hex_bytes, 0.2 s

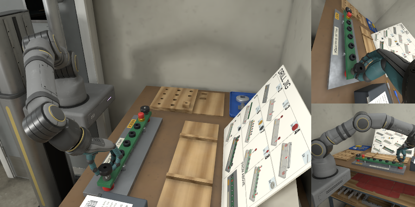R -147 447 480, 0 100 0, 84 0 54, 29, tips 13 18 105, 20 60 106, 6 59 105. Base. Camera 534, -2 48 88, 100 4 0

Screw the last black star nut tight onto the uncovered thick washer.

8017FA8287FC80298CD1F800800800800800800800800800800800800
